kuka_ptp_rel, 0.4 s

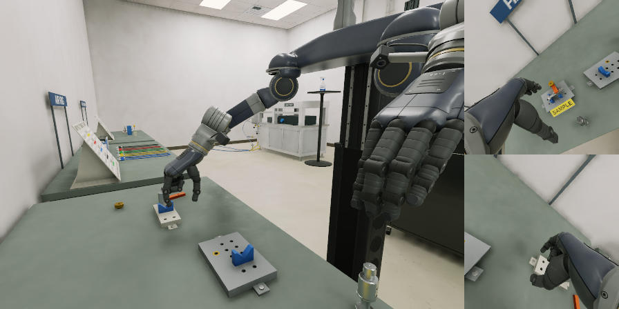R joints 33 60 -87 99 27 -80 65, 521 -81 935, 1 0 -100, 100 -1 1, 35, tips 15 12 124, 15 81 125, 6 44 74, -10 40 66, -22 40 59. L joints -93 -54 128 124 62 -102 11, 374 358 1078, 0 0 -100, -100 0 0, 96, tips 15 12 123, 21 -106 124, 4 -106 125, -13 -107 122, -28 -104 102. Torso joints 625. Base. Camera 660 497 1178, -44 -87 -21, -89 46 -2

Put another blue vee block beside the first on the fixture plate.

R: PTP_REL {A1 12.73, A2 0.38, A3 -0.87, A4 -2.68, A5 5.15, A6 9.07, A7 -11.95}
R: SET_little({little_x 0.7, little_y -1.0, little_z 0.6})
L: PTP_REL {A1 0.13, A2 0.32, A3 -0.29, A4 0.01, A5 -0.31, A6 0.18, A7 -0.21}
SET_torso({t1 1.6})
